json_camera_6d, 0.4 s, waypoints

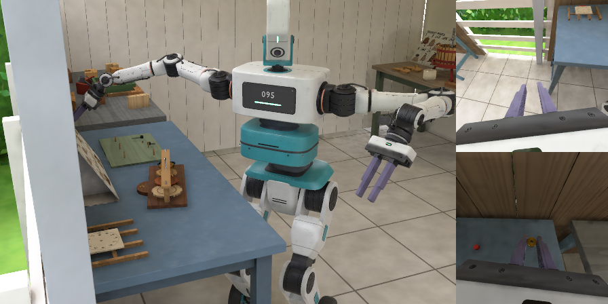R -695 -123 2296, -68 72 13, -21 -36 91, 24. L 384 119 1464, -51 85 -11, -62 -28 73, 30. Base. Camera 784, -1 -93 -36
{"right": {"position": [-0.695, -0.123, 2.296], "rotation": [-0.703, -0.593, -0.393, -0.207, -0.358, 0.911], "gripper": 0.024}, "left": {"position": [0.384, 0.119, 1.464], "rotation": [-0.597, -0.440, -0.671, -0.621, -0.276, 0.733], "gripper": 0.030}, "base": [0.000, 0.000, 0.000]}

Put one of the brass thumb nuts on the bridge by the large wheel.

{"right": {"position": [-0.672, -0.154, 2.244], "rotation": [-0.695, -0.585, -0.418, -0.246, -0.353, 0.903], "gripper": 0.000}, "left": {"position": [0.384, 0.118, 1.464], "rotation": [-0.597, -0.440, -0.671, -0.622, -0.276, 0.733], "gripper": 0.030}, "base": [0.000, 0.000, 0.000]}
